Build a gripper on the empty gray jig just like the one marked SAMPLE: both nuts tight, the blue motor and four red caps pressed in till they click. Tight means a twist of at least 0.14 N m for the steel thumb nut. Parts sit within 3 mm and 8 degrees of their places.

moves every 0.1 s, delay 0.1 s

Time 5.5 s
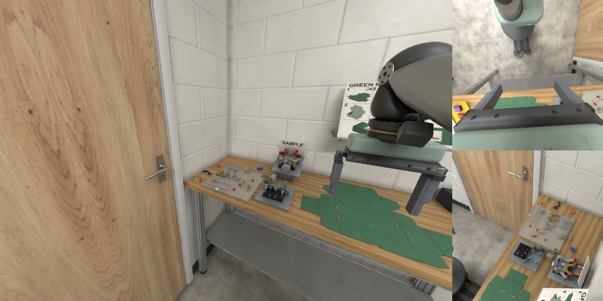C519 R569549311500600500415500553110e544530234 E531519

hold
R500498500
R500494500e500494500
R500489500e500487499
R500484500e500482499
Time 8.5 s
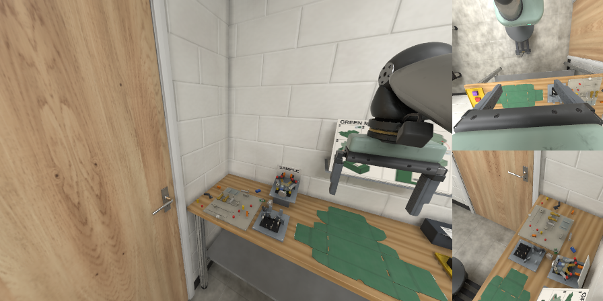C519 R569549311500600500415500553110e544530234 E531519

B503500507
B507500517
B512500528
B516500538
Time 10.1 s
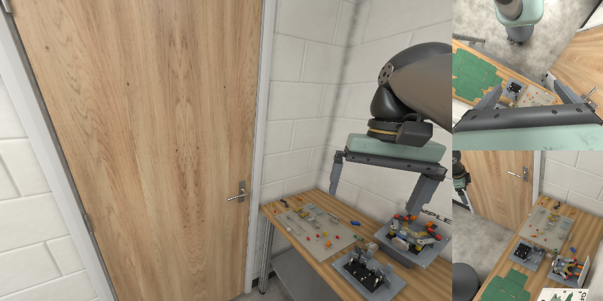C519 R569549312500600500415500553110e544530235 E531519

B518485557
B515487549
B512489540
B508491529
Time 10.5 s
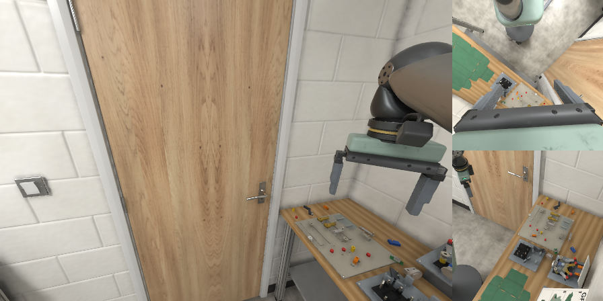C519 R569549311500600500415500553110e544530234 E531519

B504495519
B501499509
hold
hold
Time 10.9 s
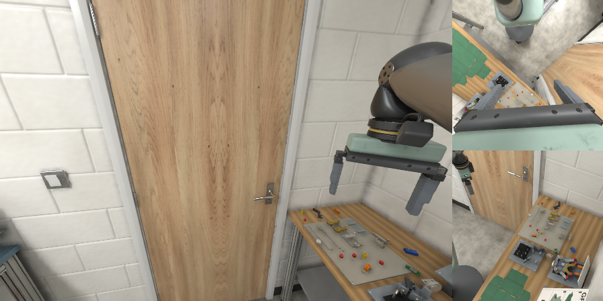C519 R569549311500600500415500553110e544530235 E531519

hold
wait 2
E495502
E475512
E444527
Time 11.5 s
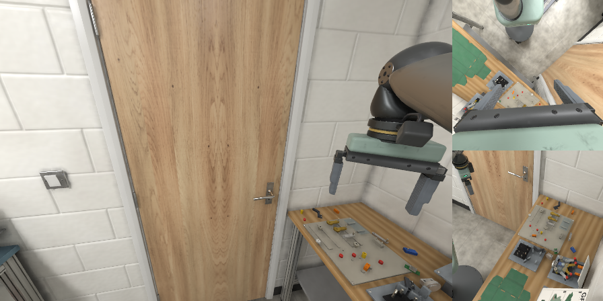C519 R568549312500600500414500552110e544530235 E530519

E410544
E383556
E369563
E371562
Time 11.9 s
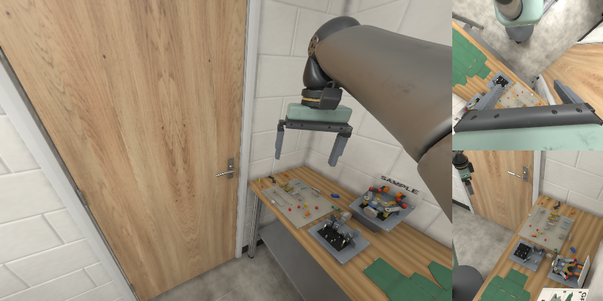C530 R529544334500600500401500515110e536526253 E508530

E388554
E419539
hold
hold
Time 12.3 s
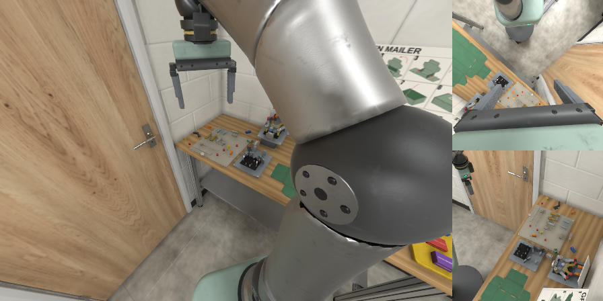C542 R478539340500600500405500470110e520521270 E481543

hold
hold
hold
hold
hold
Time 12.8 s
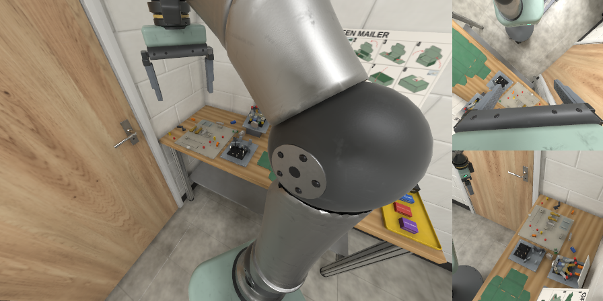C544 R473539339500600500406500466110e518520272 E479544

R502505507501496500460
R504512516503492499460
R507521528505486499461
R510528538507480498500
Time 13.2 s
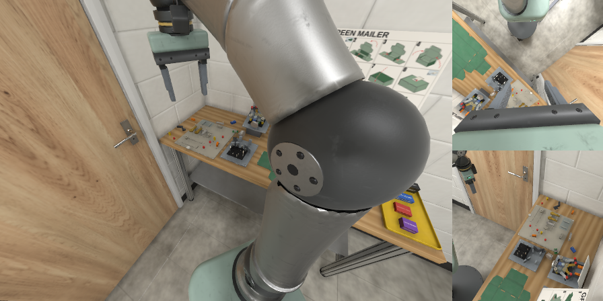C544 R475544346501600504411502454056e518520272 E479544

R512533544507477497500
R512535546508477496500
R512535547508476496500
R512534547508476495500
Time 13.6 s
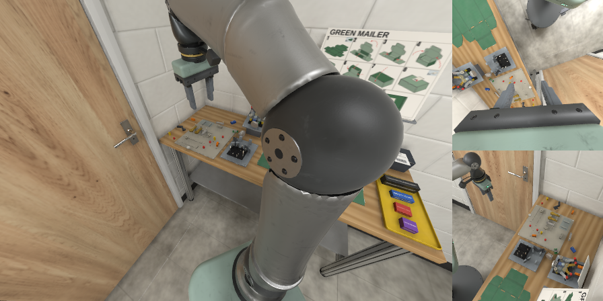C544 R481559366502599516433513427056e517521277 E479544

R512534548508476494500
R512534547508476494500
R512534546509477493500
R512535547509477492500
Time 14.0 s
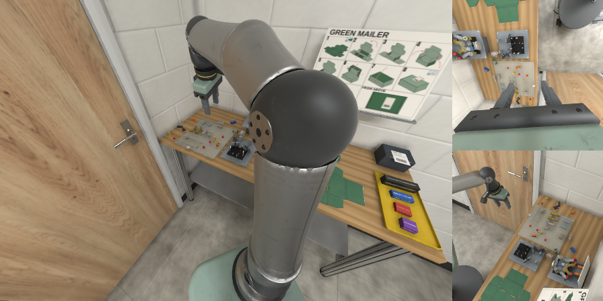C544 R486574386504596528464527411056e515522285 E479544

R512534547508477491500
R512534547508477490500
R511534547508477490500
R511534547507478489500
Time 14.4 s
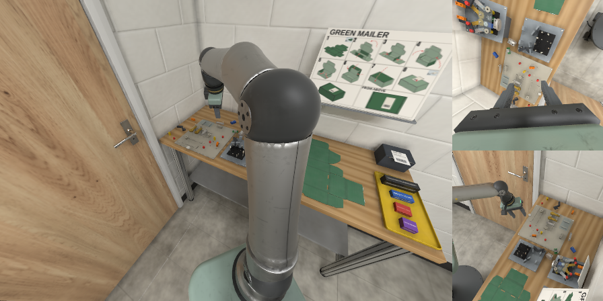C544 R492589407506592540501540408056e513525297 E479544

R512534547507479488500
R512534547508478488500
R512533547508478488500
R512534547507479487500
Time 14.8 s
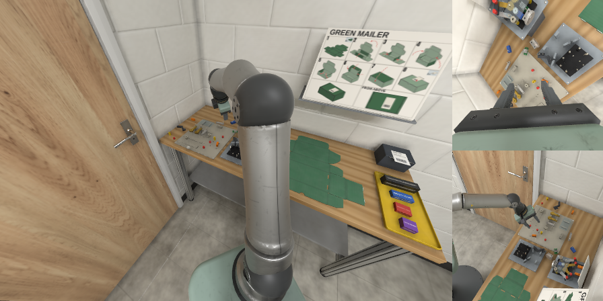C544 R498603427507586551538545419056e512532311 E479544

R511534547507480486500
R511534547507480485500
R511534546507481484500
R512534547507481484500
